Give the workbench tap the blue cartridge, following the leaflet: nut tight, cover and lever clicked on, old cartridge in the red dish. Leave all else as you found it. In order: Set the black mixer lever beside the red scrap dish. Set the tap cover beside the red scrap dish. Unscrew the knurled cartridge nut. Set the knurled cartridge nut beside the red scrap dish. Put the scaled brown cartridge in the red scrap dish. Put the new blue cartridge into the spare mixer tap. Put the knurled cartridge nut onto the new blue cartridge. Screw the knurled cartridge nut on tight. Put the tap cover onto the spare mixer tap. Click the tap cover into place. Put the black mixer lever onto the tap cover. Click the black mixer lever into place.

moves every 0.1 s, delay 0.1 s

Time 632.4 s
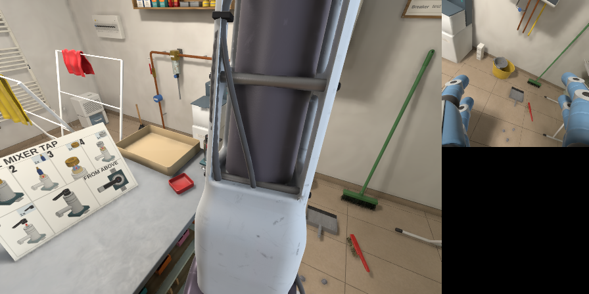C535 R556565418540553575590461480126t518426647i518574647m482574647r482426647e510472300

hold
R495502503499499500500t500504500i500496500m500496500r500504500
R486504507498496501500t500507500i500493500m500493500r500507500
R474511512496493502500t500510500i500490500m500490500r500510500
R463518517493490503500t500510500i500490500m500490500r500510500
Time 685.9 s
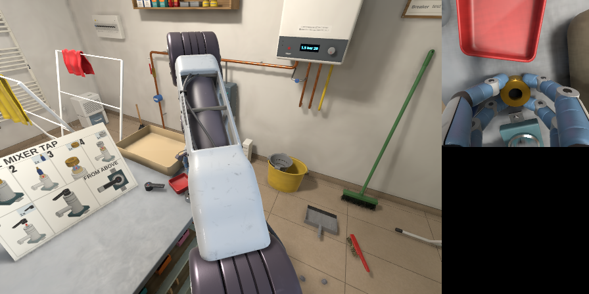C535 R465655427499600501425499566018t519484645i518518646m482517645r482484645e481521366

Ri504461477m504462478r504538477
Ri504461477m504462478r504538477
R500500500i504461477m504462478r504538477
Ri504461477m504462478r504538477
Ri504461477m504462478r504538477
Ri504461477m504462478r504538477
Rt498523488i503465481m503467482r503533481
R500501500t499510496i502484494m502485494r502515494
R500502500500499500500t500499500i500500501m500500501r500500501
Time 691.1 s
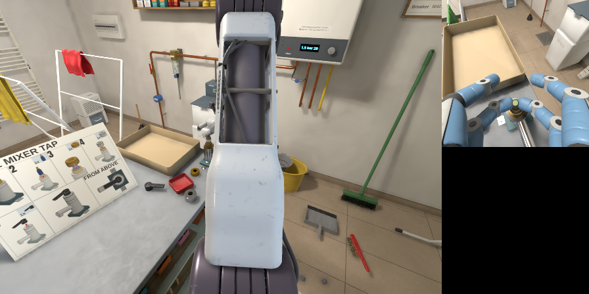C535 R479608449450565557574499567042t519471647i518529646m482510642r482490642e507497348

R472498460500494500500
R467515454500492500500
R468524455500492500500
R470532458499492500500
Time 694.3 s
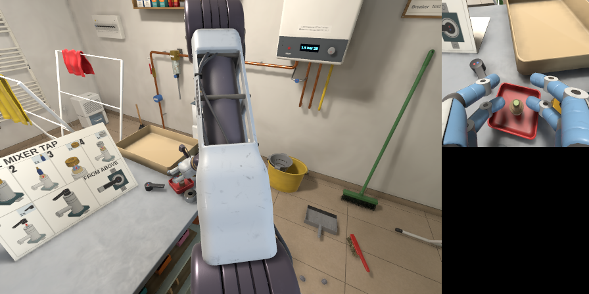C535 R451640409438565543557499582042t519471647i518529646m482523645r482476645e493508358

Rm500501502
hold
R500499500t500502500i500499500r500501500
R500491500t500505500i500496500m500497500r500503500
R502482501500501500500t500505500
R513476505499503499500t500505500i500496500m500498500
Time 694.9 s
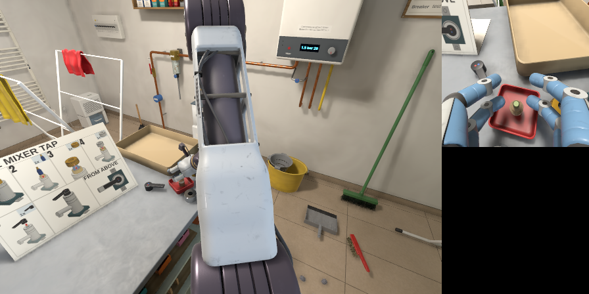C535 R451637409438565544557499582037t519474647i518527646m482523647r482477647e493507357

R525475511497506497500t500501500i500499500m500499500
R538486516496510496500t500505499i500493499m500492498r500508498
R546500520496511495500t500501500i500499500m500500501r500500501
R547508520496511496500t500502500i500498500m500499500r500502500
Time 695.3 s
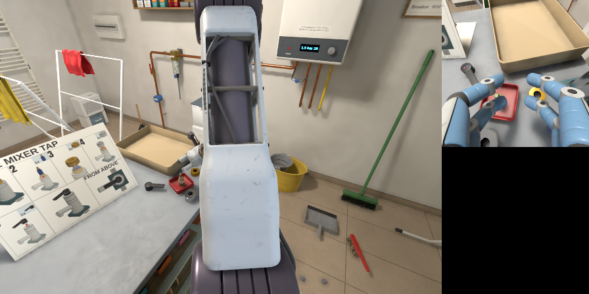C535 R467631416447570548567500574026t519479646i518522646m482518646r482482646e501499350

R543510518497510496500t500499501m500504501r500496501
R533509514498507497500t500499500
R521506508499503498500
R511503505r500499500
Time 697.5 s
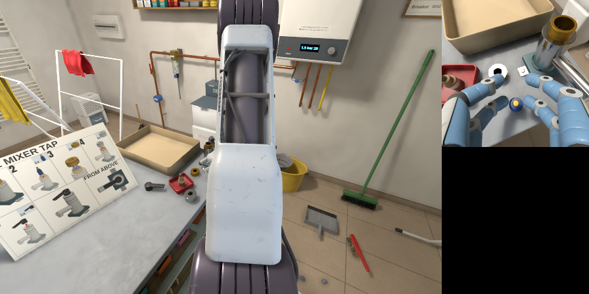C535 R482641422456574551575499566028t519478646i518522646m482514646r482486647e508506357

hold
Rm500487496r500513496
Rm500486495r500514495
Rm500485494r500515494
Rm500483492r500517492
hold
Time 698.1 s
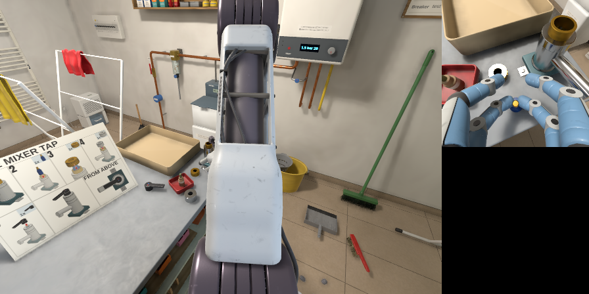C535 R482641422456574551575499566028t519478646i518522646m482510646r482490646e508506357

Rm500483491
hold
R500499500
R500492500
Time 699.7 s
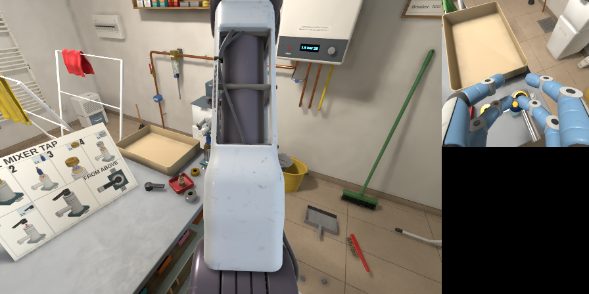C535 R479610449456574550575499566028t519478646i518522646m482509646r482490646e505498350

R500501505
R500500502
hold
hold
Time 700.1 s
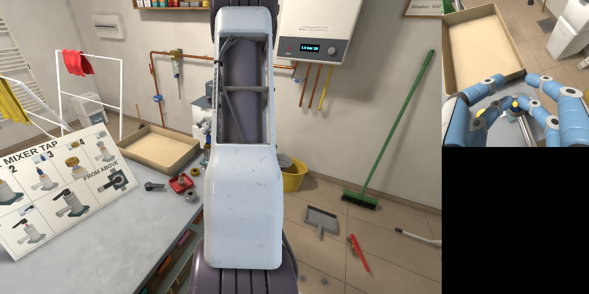C535 R479610451456574551575499566028t519478646i518522646m482509646r482490646e505499351

hold
R501500502498500501500
R501500503496500502500
R501501502496500502500
hold
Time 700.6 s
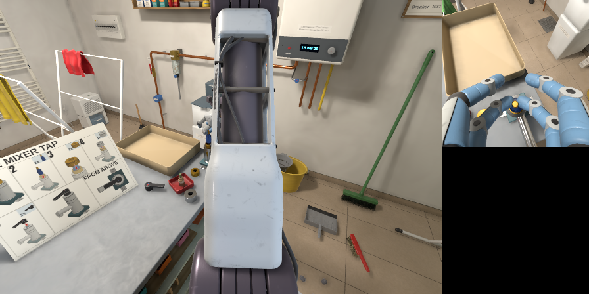C535 R479611451455575548575502566028t519478646i518522646m482509646r482490646e506500351

hold
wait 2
R500501500
R500503500
R500505500
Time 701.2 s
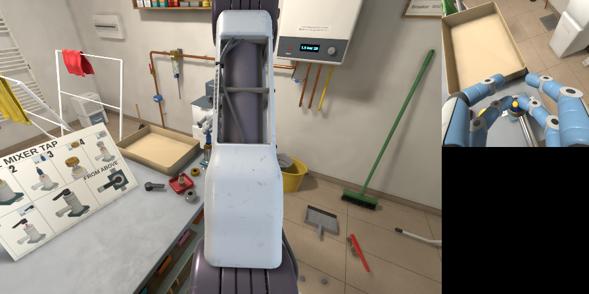C535 R479611452454575547575504566028t519478646i518522646m482509646r482490646e506501352

R500505500
R500505500
R500505500
R500505500
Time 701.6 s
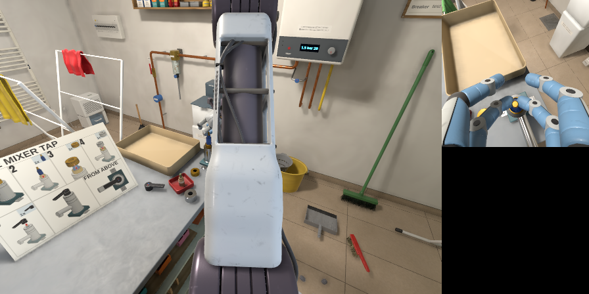C535 R479613452454575547575504566028t519478646i518522646m482509646r482490646e506502353

R500505500
R500505500
R500505500
R500505500
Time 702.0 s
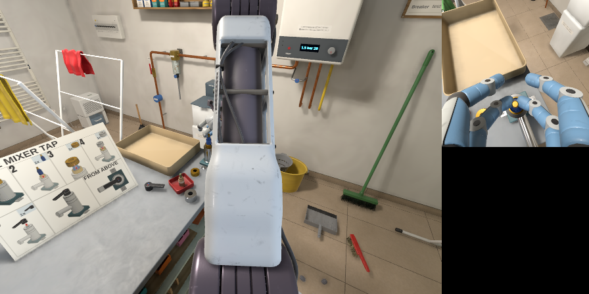C535 R479615452454575547575504566028t519478646i518522646m482509646r482490646e506503354

R500505500
R500504500
R500504500
R500505500
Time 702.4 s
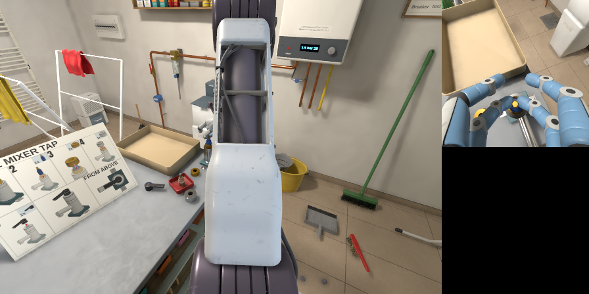C535 R479617452454575547575504566028t519478646i518522646m482509646r482490646e506504355

R500505500
R500505500
R500505500
R500505500
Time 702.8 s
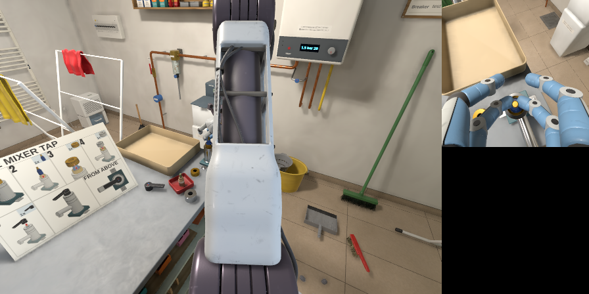C535 R479620452454575547575504566028t519478646i518522646m482509646r482490646e506505356

R500504500
R500500500
hold
hold
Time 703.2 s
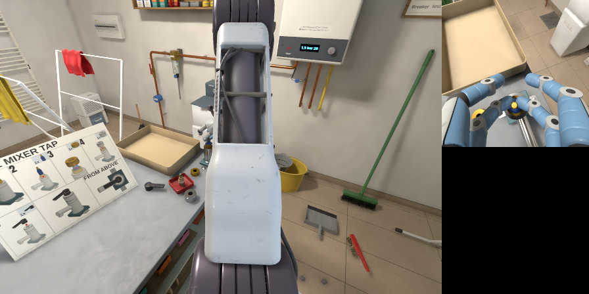C535 R479620452454575547575504566028t519478646i518522646m482507645r482491646e506505356

hold
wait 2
Rm500509500r500490500
Rm500508499r500492499
Rm500508498r500492498
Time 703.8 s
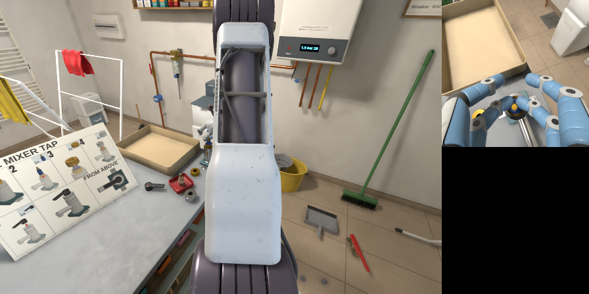C535 R479620452454575547575504566028t519478646i518522646m482510644r482488646e506505356

Rm500510499r500490499
Rm500512502r500490501
Rm500509503r500493502
Rm500505503
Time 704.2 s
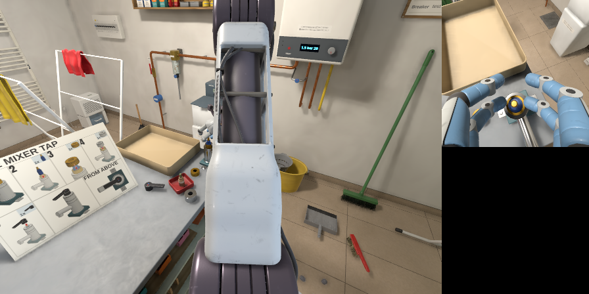C535 R479620452454575547575504566028t519478646i518522646m482523645r482476646e506505356

hold
hold
R500490500t500495500i500505500m500502500r500497500
R499480498500497498500t500491500i500509500m500506500r500494500
R494471489500488493500t500489500i500512500m500509500r500491500
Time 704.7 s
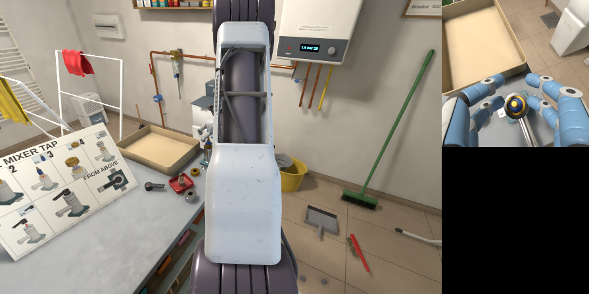C535 R479617452454575547574504567032t519475646i518524646m482526646r482474646e506503354

R488470480500478489500t500490500i500511500m500510500r500490500
R485486474501470485500t500493500
R484508473500465482500
R485523477500463482500
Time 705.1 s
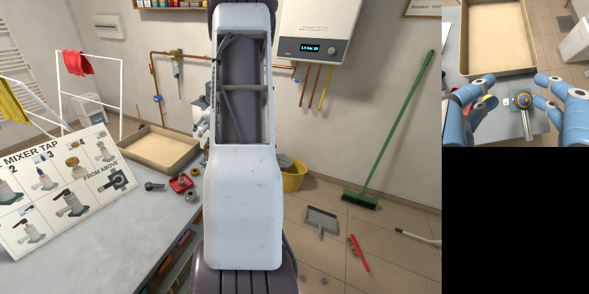C535 R474609442455584532545491589056t519464646i518536646m482535646r482464646e502498349

R489529483500463482500
R491532487500463482500
R491533489500463482500
R492535489500464482500
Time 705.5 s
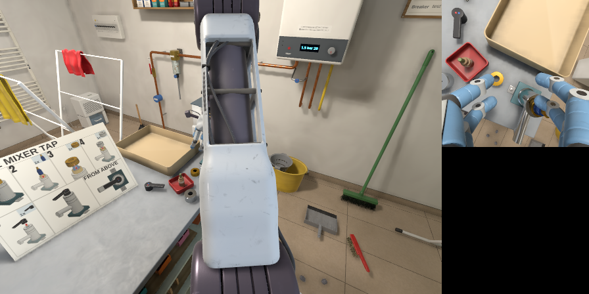C535 R470623434469594510488485598057t519463646i518536646m482536646r482463646e495505356

R492537489501464483500
R492539489501466484500
R492540489500471485500
R493532491500480489500
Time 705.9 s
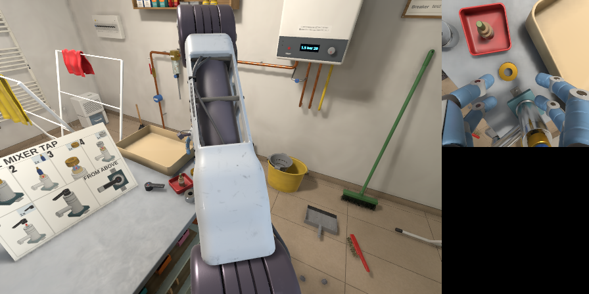C535 R467639429491600501437494577057t519463646i518536646m482536646r482463646e485514362

R496521493501489494500
R498511496501495497500
R499506498500498499500
hold
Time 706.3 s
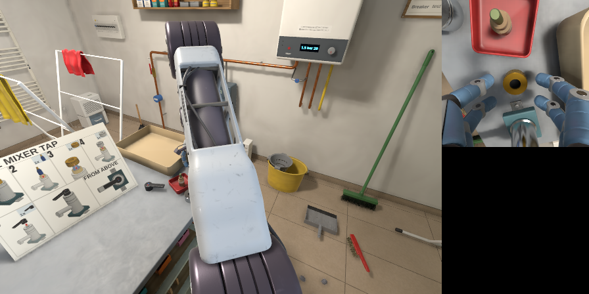C535 R465648427500600501425499566057t519463646i518536646m482536646r482463646e482517363

hold
hold
R500505500t500503500i500497500m500497500r500503500
R499510500t500507500i500493500m500493500r500507500
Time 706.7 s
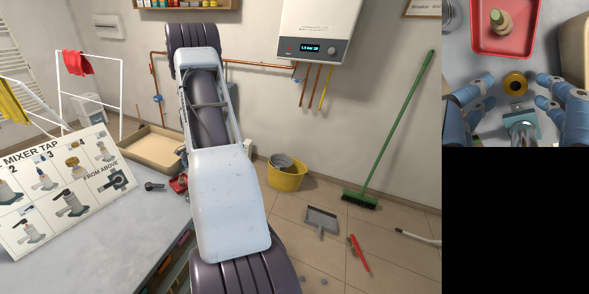C535 R465649426500600500425500566057t519463646i518536646m482536646r482464646e482518363

R499512500t500510500i500490500m500490500r500510500
R500510500t500511500i500489500m500489500r500512500
R500507501t500511500i500489500m500489500r500512500
R500504500t500511500i500489500m500489500r500512500
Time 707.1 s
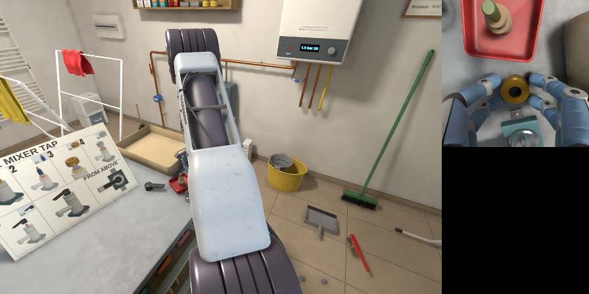C535 R465653426500600500425500566032t519476647i518524646m482524646r482476647e481521365

Rt500504499i500494499m500495499r500506499
Rt500512495i500481493m500482493r500519492
Rt500521489i500468483m500468483r500532483
Rt500523489i500467482m500466482r500534482
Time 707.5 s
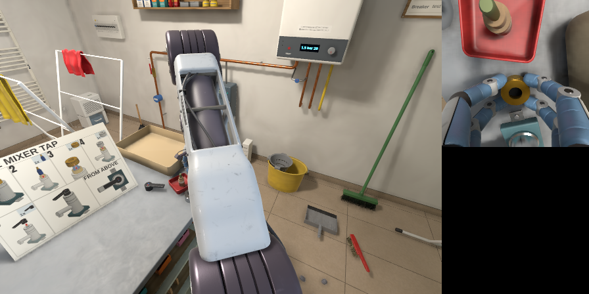C535 R465654426500600500425500566020t519482645i518518645m482519645r482481646e481521365

Rt499519491i500471486m500471486r500530485
Ri500472486
hold
hold
R500489501500496500500
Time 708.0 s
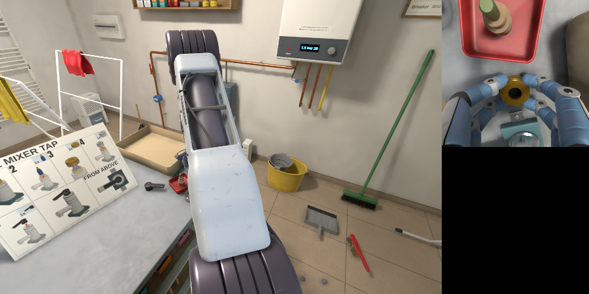C535 R465654426500600500425500566018t519483645i518517645m482517645r482482645e481521365

R501477502500491500500
R503466504500480500500
R505459507500467500500t499520490i500470484m500470485r500532483
R507459510500460500500t499524488i500466481m500466482r500536480
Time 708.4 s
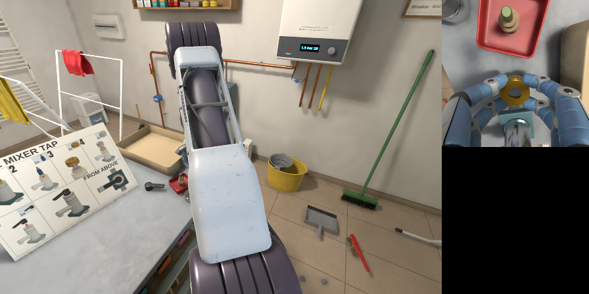C535 R466643428500600500412500548018t519483645i518517645m482517645r482482645e483513360

R507463511500458500500t499526486i500462477m500463478r500539476
R507467510499457500500t499527485i500460475m500461476r500541474
R507468510499456500500
R507471511500456501500
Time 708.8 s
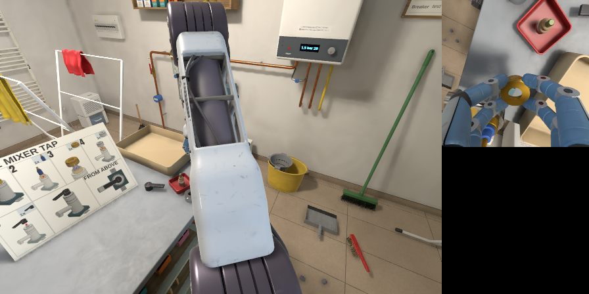C535 R469626432500600500401500485017t520484644i518517645m482517645r482483645e486508357

R508471512500456501500
R510471514500457500500
R512474517500457500500
R517483524500457500500
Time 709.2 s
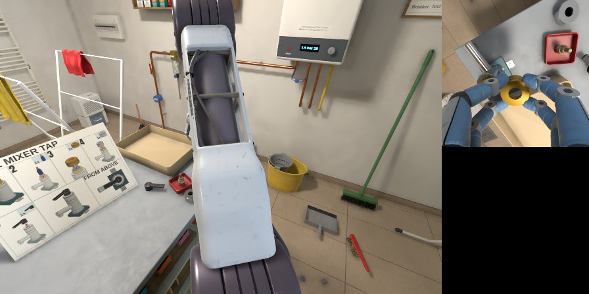C535 R473614438499600500431500427017t520484644i518517645m482517645r482483645e489506356

R520496528500459500500
R517512522500468500500
R510522513500479500500
R504525506500489500500
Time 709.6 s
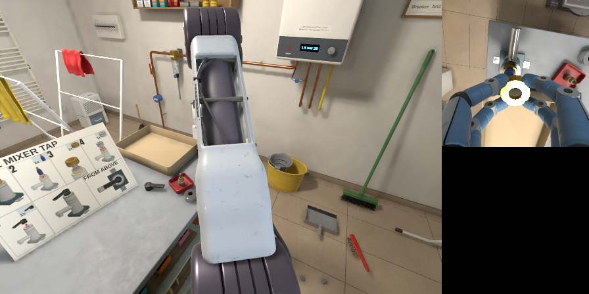C535 R480614448500600499478499402017t520484644i518517645m482517645r482483645e492515363

R501520502
R500513500
R500506500
R500502500
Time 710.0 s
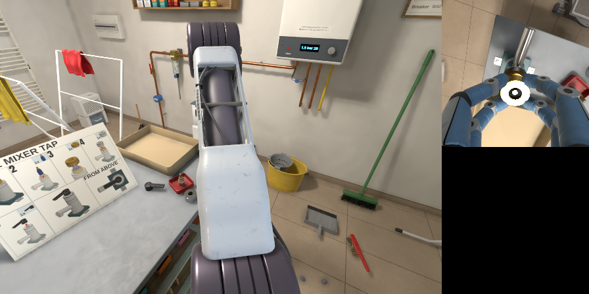C535 R481622449500600499484499401017t520484644i518517645m482517645r482483645e492517365

hold
hold
R498500501
R496500503
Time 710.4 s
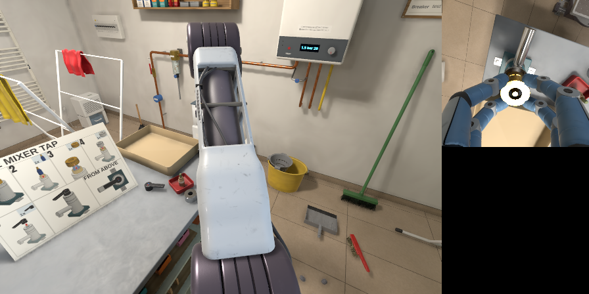C535 R481622449500600500484500401017t520484644i518517645m482517645r482483645e492517365

hold
R499500501
Rt498526486i501460475m501461476r501540474
Ri501460475m501461476r501540474
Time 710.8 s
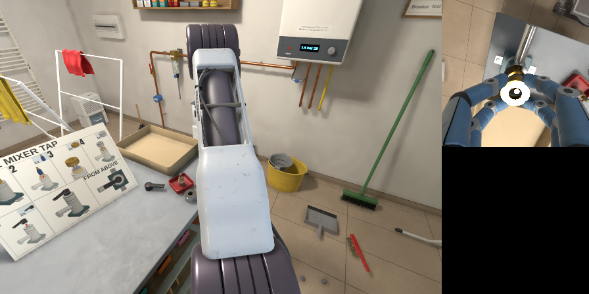C535 R480622449500600500484499401017t520484644i518517645m482517645r482483645e492518366

R502499498i501460475m501461476r501540474
R504499497i501460475m501461476r501540474
R504499498i501460474m501461475r501540474
Ri501460474m501461475r501540474
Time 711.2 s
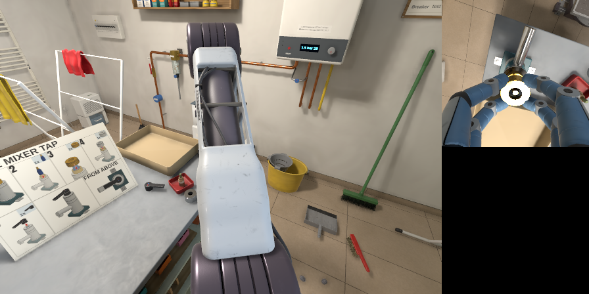C535 R481622449500600500484500401017t520484644i518517645m482517645r482483645e492517365

Ri501460474m501461475r501540474
Ri501460474m502461475r501540474
Ri502460474m502461475r502540474
Ri502460474m502461475r502540474
R499500500i502460474m502461475r502540474
R498500501i502460474m502461475r502540474
R496500502i502460474m502461475r502540474
R497500502i502460474m502461475r502540474
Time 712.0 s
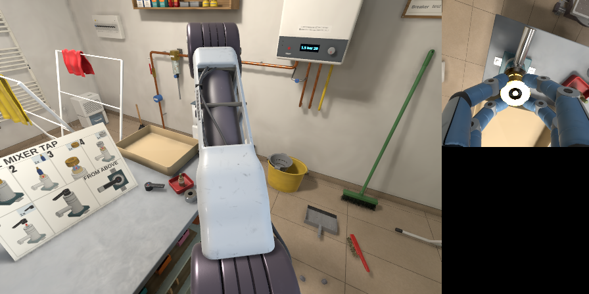C535 R480622449500600500484499401017t520484644i518517645m482517644r482483645e492518365

R499500502i502460474m502461475r502540474
R500500501i502460474m502461475r502540474
Ri502460474m502461475r502540474
R502499498i502460474m502461475r502540474
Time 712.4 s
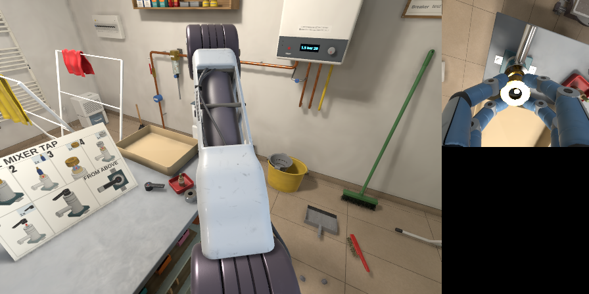C535 R480622449500600499484499401017t520484644i518517645m482517644r482483645e492518366

R504499497i502460474m502461475r502540474
R504500497i502460474m502461475r502540474
Ri502460474m502461475r502540474
Ri502460474m502461475r502540474
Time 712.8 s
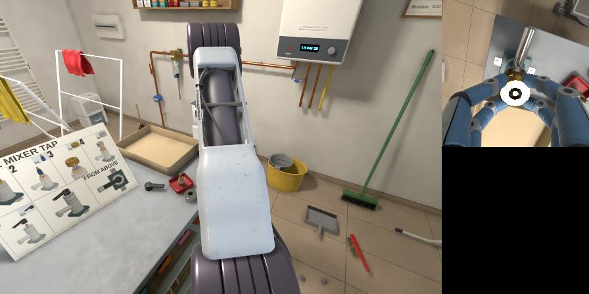C535 R481622448500600500484500401017t520484644i518517645m482517644r482483645e492517365

Ri502460474m502461475r502540474
Ri502460474m502461475r502540474
Ri502460474m502461475r502540474
R499499500i502460474m502461475r502541474
R497499502i502460474m502461475r502541474
R496500503i502460474m502461475r502541474
R497501502i502460474m502461475r502540474
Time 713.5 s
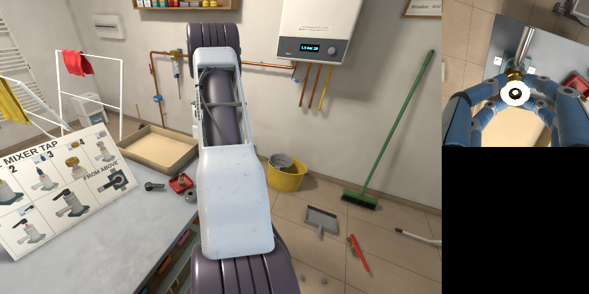C535 R480622449500600499484499401017t520484644i518517645m482517644r482483645e492518365

Ri502460474m502461475r502541474
Rt498526487i502460474m502461475r502541474
R500499500i502460474m502461475r502541474
R502499499i502460474m502461475r502541474
R505500497i502460474m502461475r502541474
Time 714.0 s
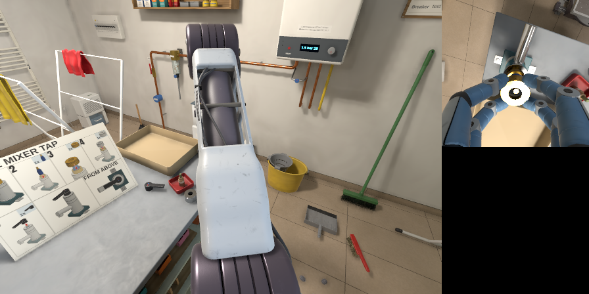C535 R480622449500600500484499401017t519484644i518517645m482517644r482483645e492518365

R504500498i502460474m502461475r502541474
Ri502460474m503461475r502541474
Ri502460474m503461475r503541474
Ri503460474m503461475r503541474
Ri503460474m503461475r503541474
Ri503460474m503461475r503541474
Ri503460474m503461475r503541474
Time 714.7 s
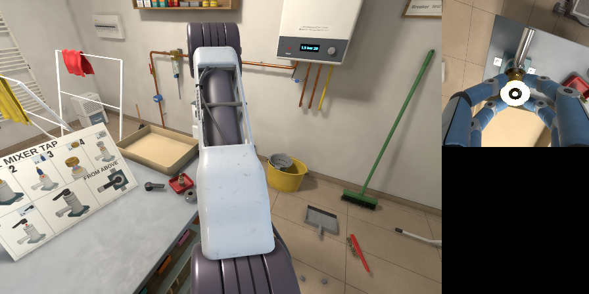C535 R481622448500600500484500401017t519484644i518517645m482517644r482483645e492517365

R498500501i503460474m503461476r503541474
R496500502i503460474m503461476r503541474
R496500502i503460474m503461476r503541474
Ri503460474m503461476r503541474
R499499501i503460474m503461476r503541474
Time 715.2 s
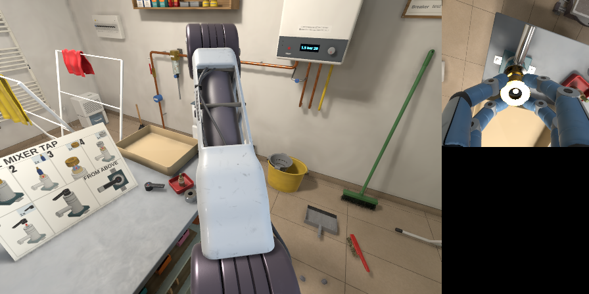C535 R480622449500600499484499401017t519484644i518517645m482517645r482483645e492518365

R500499500i503460474m503461476r503541474
R503500499i503460474m503461476r503541474
R505500497i503460474m503461476r503541474
R504500498i503460474m503461476r503541474
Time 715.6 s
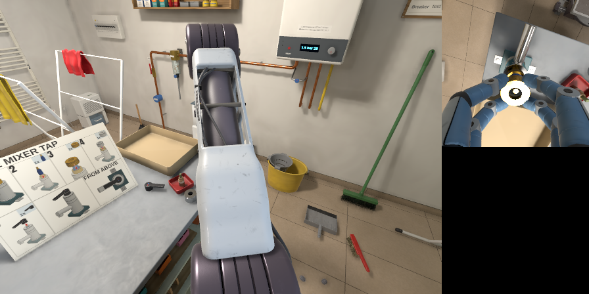C535 R480622449500600500484499401017t519484644i518517645m482517645r482483645e492518365

Ri503460474m503461476r503541474
Ri503460474m503461476r503541474
Ri503460474m503461476r503541474
Ri503460474m503461476r503541474
Ri503460474m503461476r503541474
Ri503460474m503461476r503541474
R502500497t497526487i503460474m503461476r503541474
R503499495i503460474m503461476r503541474
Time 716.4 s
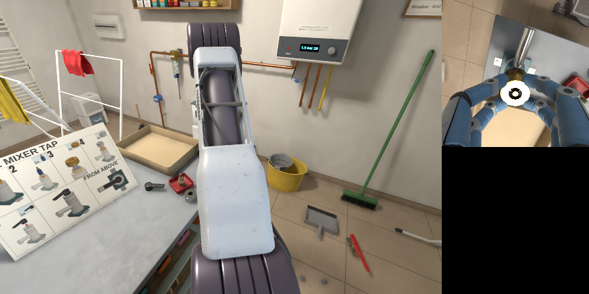C535 R481622448500600500484500401017t519484644i518517645m482517645r482483645e492517365

Ri503460474m503461476r503541474
R501500499i503460474m503461475r503540474
Ri503460474m503461475r503540474
R500499500i503460474m503461475r503540474
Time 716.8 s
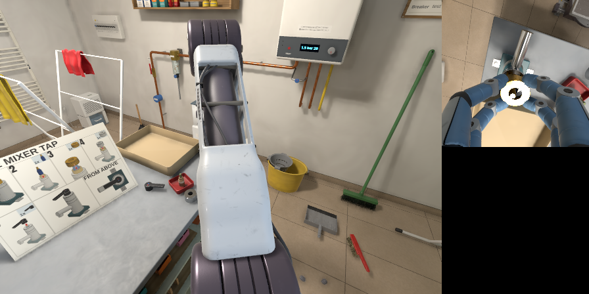C535 R482622447500600500484499401018t519483645i518517645m482517645r482483645e493516364

R498499503i503460474m503461475r503540474
R497500505i503460474m503461476r503540474
R497500503i503460474m503461476r503540474
Ri503460474m503461476r503540474
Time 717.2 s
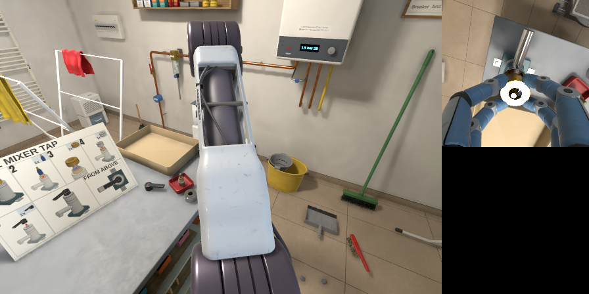C535 R481622448500600500484500401018t519483645i518517645m482517645r482483645e492517365

R500500500i503460474m503461476r503540474
Ri503460474m503461476r503540474
Ri503460474m503461476r503540474
Ri503460474m503461476r503540474
Ri503460474m503461476r503540474
R498500502i503460474m503461476r503540474
R497500504i503460474m503461476r503540474
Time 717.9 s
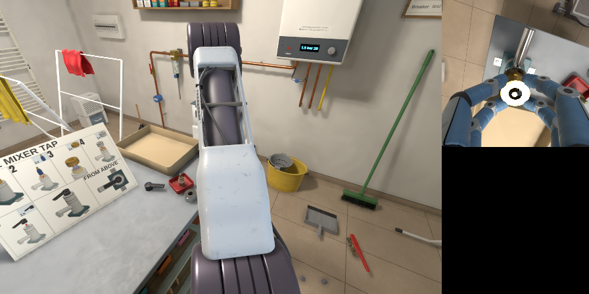C535 R481622448500600500484500401018t519483645i518517645m482517645r482483645e492518365

R498500503i503460474m503461476r503540474
R499499502i503460474m503461476r503540474
Ri503460474m503461476r503540474
R500500500i503460474m503461476r503540474
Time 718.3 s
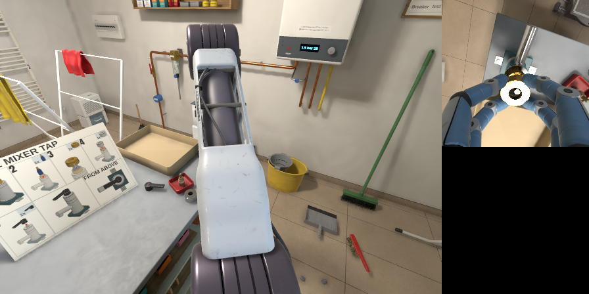C535 R480622450500600500484499401018t519483645i518517645m482517645r482483645e492518366

R502500498i503460474m503461476r503540474
R504500496i503460474m503461476r503540474
Ri503460474m503461476r503540474
R501499499i503460474m503461476r503540474
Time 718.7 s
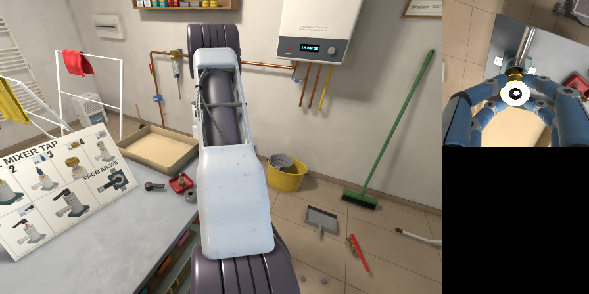C535 R481622449500600500484500401018t519483645i518517645m482517645r482483645e492517365

R500500499i503460474m503461476r503540474
Ri503460474m503461476r503540474
Ri503460474m503461476r503540474
Ri503460474m503461476r503540474
Ri503460474m503461476r503540474
R497500500i503460474m503461476r503540474
R495500499i503460474m503461476r503540474
